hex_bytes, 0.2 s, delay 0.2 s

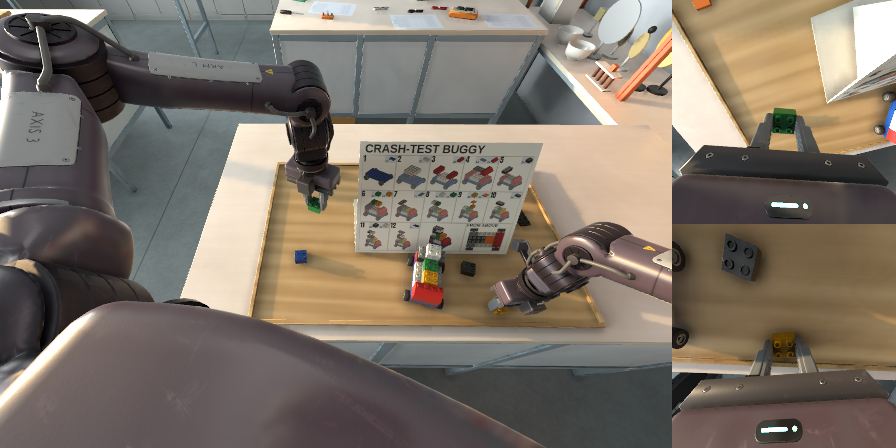R 401 654 203, 0 100 0, 99 0 13, 31. L -50 519 415, 1 100 0, 91 0 -41, 31. Base. Head 24 56. Camera 683, 0 83 56, 100 0 0

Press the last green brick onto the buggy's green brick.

800800800800800800D32792A527CC8017ED7B7D4A800800800800800
